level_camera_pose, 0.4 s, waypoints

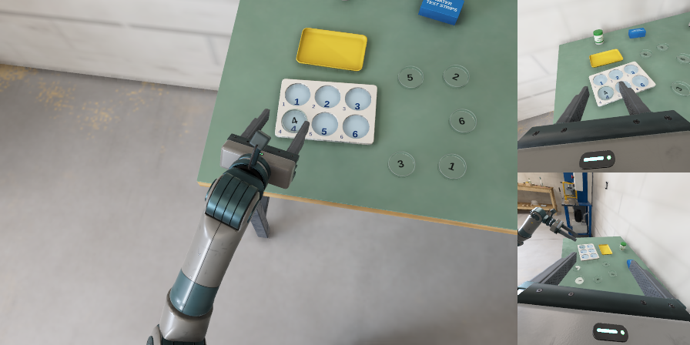R 489 678 369, -81 36 47, 51 2 86, 128. L -35 887 417, 31 56 77, 93 0 -37, 72. Camera 989, -9 94 33, 100 10 0
R622669342419536547551502586128 L491722354531556577593500463072

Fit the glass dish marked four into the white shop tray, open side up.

done
